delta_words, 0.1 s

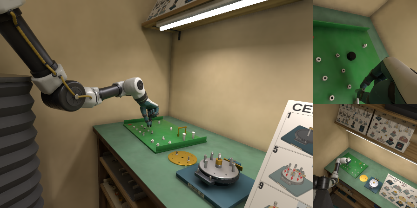R -27 265 867, 18 98 -9, 48 0 88, 0, tips 15 38 124, 16 57 126, 7 44 65, -10 42 58, -22 42 52. Base. Camera 323, 1 19 98, 100 -4 0

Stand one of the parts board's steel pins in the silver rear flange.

R right 21 up 15 near 44 tipaway 1 cw 8 tipleft 1 open 1t501508498i501492498m500500500r500500501l500500500 B500500500
